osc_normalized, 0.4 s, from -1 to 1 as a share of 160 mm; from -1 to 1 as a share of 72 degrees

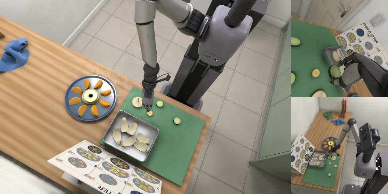R 424 -171 119, 2 1 -100, 93 35 2, 23, tips 12 13 104, 13 59 105, 5 38 52, -8 35 47. Base. Camera 801 -94 1016, -42 -11 -90, -44 89 10

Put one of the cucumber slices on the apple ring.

[0.164, -0.619, 0.000, -0.004, 0.005, -0.049, 0.81, 0.000, 0.000, 0.000, 0.000, 0.000, 0.000, 0.000, 0.000, 0.000, 0.000, 0.000, 0.000, 0.000, 0.000, 0.000]
